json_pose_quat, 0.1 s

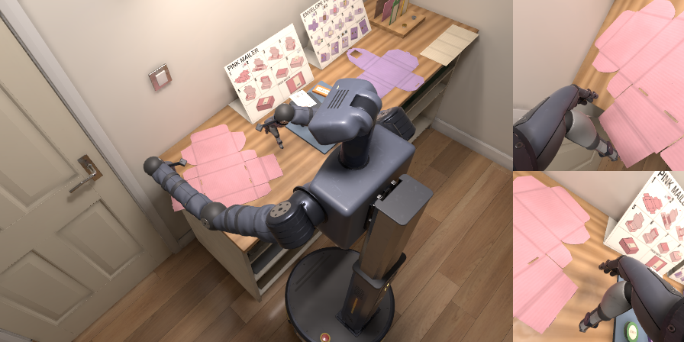R 519 -131 938, -15 4 -99, 96 -25 -15, 96, tips 15 -12 123, 21 106 124, 4 106 125, -13 107 122, -28 104 102. L 693 294 900, -15 9 -98, -83 54 17, 96, tips 15 12 123, 21 -106 124, 4 -106 125, -13 -107 122, -28 -104 102. Base. Camera -273 535 2184, 48 -33 -82, -68 -73 -11
{"right": {"position": [0.519, -0.131, 0.938], "rotation": [0.061, -0.789, -0.610, 0.045], "gripper": 0.096, "thumb": [0.015, -0.012, 0.123], "index": [0.021, 0.106, 0.124], "middle": [0.004, 0.106, 0.125], "ring": [-0.013, 0.107, 0.122], "little": [-0.028, 0.104, 0.102]}, "left": {"position": [0.693, 0.294, 0.900], "rotation": [0.041, 0.475, -0.876, -0.077], "gripper": 0.096, "thumb": [0.015, 0.012, 0.123], "index": [0.021, -0.106, 0.124], "middle": [0.004, -0.106, 0.125], "ring": [-0.013, -0.107, 0.122], "little": [-0.028, -0.104, 0.102]}, "base": [0.000, 0.000, 0.000]}

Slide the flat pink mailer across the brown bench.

{"right": {"position": [0.521, -0.090, 0.908], "rotation": [0.068, -0.798, -0.597, 0.050]}}
